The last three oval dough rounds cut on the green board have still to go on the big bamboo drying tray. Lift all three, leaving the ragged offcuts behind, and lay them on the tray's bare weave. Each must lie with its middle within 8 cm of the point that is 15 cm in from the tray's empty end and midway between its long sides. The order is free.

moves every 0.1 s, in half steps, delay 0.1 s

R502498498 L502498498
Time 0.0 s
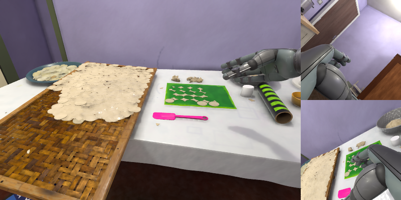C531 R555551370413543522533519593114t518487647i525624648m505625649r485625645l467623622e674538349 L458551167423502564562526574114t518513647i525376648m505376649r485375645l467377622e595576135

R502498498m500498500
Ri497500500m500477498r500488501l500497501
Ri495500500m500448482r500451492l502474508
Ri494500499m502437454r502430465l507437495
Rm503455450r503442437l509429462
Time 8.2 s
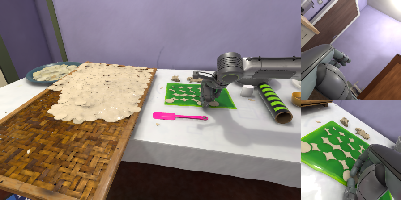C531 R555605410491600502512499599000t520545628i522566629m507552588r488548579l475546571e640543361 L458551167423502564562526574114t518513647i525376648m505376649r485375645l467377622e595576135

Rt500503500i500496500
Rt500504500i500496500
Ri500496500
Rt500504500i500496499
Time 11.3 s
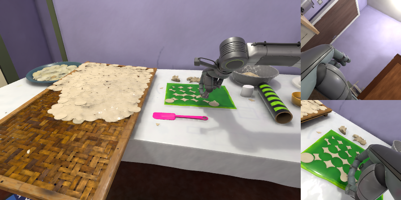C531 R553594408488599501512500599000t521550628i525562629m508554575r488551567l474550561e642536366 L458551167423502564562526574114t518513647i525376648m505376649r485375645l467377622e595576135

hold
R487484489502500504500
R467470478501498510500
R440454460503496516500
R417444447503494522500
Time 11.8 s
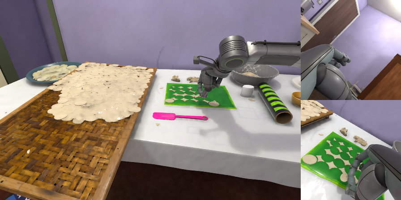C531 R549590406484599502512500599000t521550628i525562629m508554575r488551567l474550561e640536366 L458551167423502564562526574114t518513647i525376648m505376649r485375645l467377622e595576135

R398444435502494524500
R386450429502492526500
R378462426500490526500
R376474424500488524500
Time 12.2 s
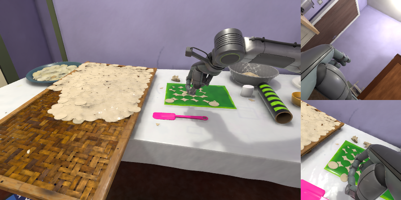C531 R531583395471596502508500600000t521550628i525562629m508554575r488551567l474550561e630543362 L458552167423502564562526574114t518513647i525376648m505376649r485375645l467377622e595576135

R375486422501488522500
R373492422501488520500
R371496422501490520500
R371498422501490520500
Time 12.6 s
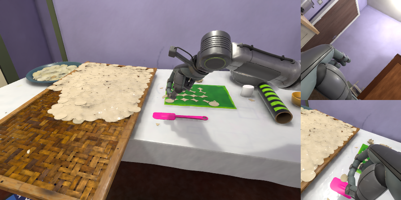C531 R510581384460592500501501600000t521550628i525562629m508554575r488551567l474550561e615553351 L458551167423502564562526574114t518513647i525376648m505376649r485375645l467377622e595576135

R373498420501490520500
R373498420501490518500
R373496420501490514500
R371496422501490508500
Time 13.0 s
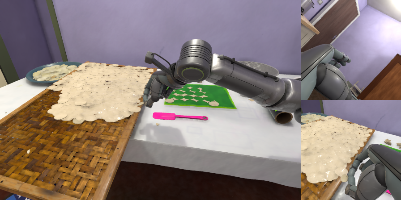C531 R489581371452588497496500600000t521550628i525561629m508554575r488551567l474550561e599560338 L458551167423502564562526574114t518513647i525376648m505376649r485375645l467377622e596576135

R369496422502490504500
R369498422500490502500
R369496420500488502500
R371496420500488502500
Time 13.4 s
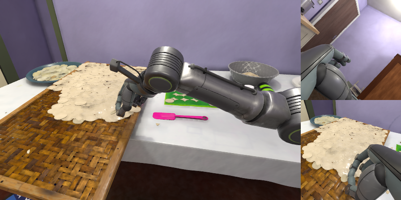C531 R468581359451587495490500599000t521550628i525561629m508554575r488551567l474550561e580560326 L457552167423502564562526574114t518513647i525376648m505376649r485375645l467377622e596576135

R371498420502488502500
R371502422502490500500
R373510422500490498500
R374520424500492498500
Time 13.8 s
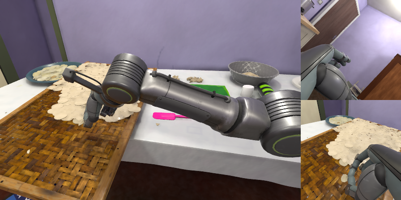C531 R450581348451587492484500599000t521550628i525561629m508554575r488551567l474550561e567557317 L458552167423502564562526574114t518513647i525376648m505376649r485375645l467377622e596576135

R384534429500496496500
R398546435502498494500
R421552449502498494500
R446556463502500494500
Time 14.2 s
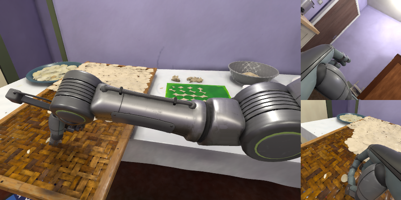C531 R430588336454588491481500598000t521550628i525561629m508554575r488551567l474550561e546545306 L457552167423502564562526574114t518513647i525376648m505376649r485375645l467377622e596576135

R471552478
R487546491
R498532498
hold
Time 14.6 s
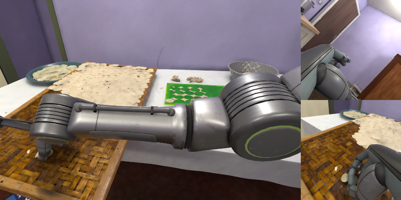C531 R426596333456589492481500598000t521550628i525561629m508554575r488551567l474550561e541541302 L458552167423502564562526574114t518513647i525376648m505376649r485375645l467377622e596576135

R502506500
hold
hold
hold
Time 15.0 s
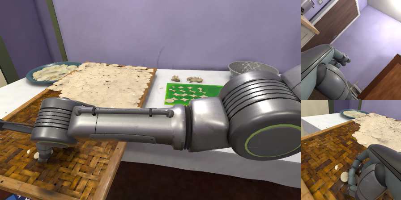C531 R425597333455589492481499598000t521550628i525562629m508554575r488551567l474550561e541541302 L458552167423502564562526574114t518513647i525376648m505376649r485375645l467377622e596576135

hold
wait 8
Rt501505496i499494496m500499504r500499502l501499502
Rt500495499i498504499m500499507r500498507l501498507
Rt500488501i498511500m500499512r500496508
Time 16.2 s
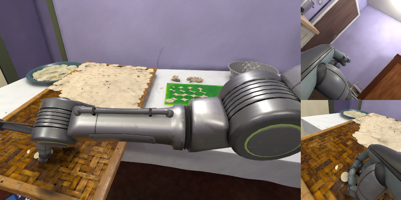C531 R425597333455589492481500598000t520549627i523562628m508553578r488550570l475548563e540540302 L458552167423502564562526574114t518513647i525376648m505376649r485375645l467377622e596576135

Rt500488502i498513501m500499509r500498508l500499504
Rt500489502m500500506r500499506l500500502
Rt499492501i498506501m500500502r500500503l500500502
Rt499494501
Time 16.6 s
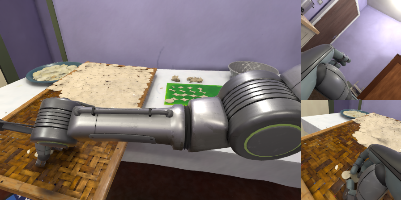C531 R425597333455589492481500598008t521538627i521575629m508552588r488547578l474547568e541540302 L458552167423502564562526574114t518513647i525376648m505376649r485375645l467377622e596576135

Rl500500502
Rt500502500i500497499l501499501
Rt501510497i502491496m500500497r500501497l501500499
Rt501516493i503485493m500500496r500500496l501501497
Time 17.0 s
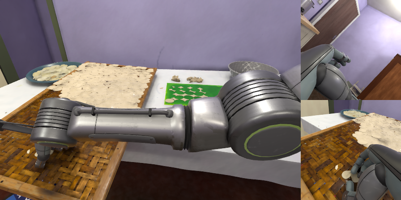C531 R425597333455589492481500598005t521539627i522572628m508552587r488548578l475547570e540540302 L458552167423502564562526574114t518513647i525376648m505376649r485375645l467377622e596576135

R504498500t501516493i502486493m500500496l501501497
R504482500t499492504i498507504m500500503r500500503l500500502
R510464503500500502500t499488506i498512507m500499504r500500503l500498503
R525446512500500506500t499488505i498512506m500500503l500499503
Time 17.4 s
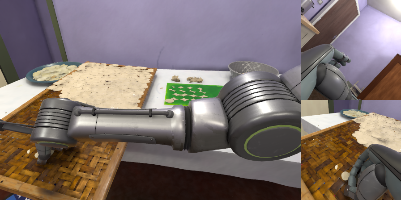C531 R426596333455589492482500598002t521541627i522571629m508552587r488548578l475547570e541541302 L457552167423502564562526574114t518513647i525376648m505376649r485375645l467377622e596576135

R543434523497500510500t499496501i499504501m500500501r500500501
R568434534497500512500
R589440546497500514500i500499500
R609452553497502514500i500499500
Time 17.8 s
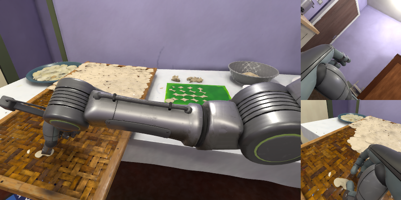C531 R434586337450586491482500598008t520537628i521575630m508551588r488548578l475547571e552550307 L458552167423502564562526574114t518513647i525376648m505376649r485375645l467377622e596576135

R621464560497504514500
R628476562497508512500
R632488562499510510500
R634494565500512508500
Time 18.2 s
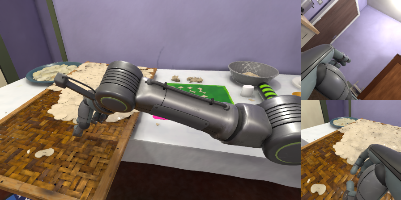C531 R453581347444583492486500599008t520537628i521574630m508551588r488548579l475547571e570560315 L458552167423502564562526574114t518513647i525376648m505376649r485375645l467377622e596576135

R636498565500512508500
R636498565500512506500
R636498565500512506500
R634498565500512506500
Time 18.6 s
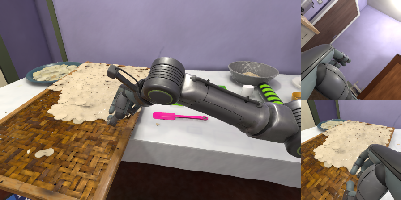C531 R473581357441580496492499600008t520537628i521574630m508551588r488548579l475547571e590565324 L458552167423502564562526574114t518513647i525376648m505376649r485375645l467377622e596576135

R634500563500512506500
R634500563500510506500
R634500563500510504500
R632498562498510500500
